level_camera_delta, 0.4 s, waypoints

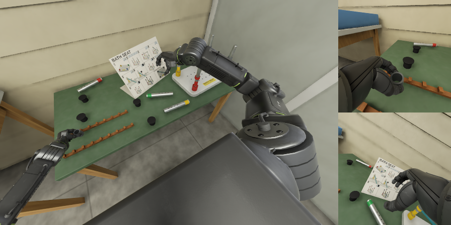R -35 336 494, -36 92 14, -53 -33 78, 49, tips 12 9 104, 20 70 106, 5 69 106, -8 34 55, -18 33 50. L -508 579 262, 23 74 63, 94 0 -34, 28, tips 13 -18 105, 20 -58 105, 6 -59 105, -8 -33 49, -18 -33 44. Base. Camera 652, 0 82 57, 100 0 0

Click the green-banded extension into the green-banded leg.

R500500500500500500505t500495500i499506501m500504500r500497505l500500502 L500498500500500500486t500488498i499504499m500506498r499498498l500498499 B500500500
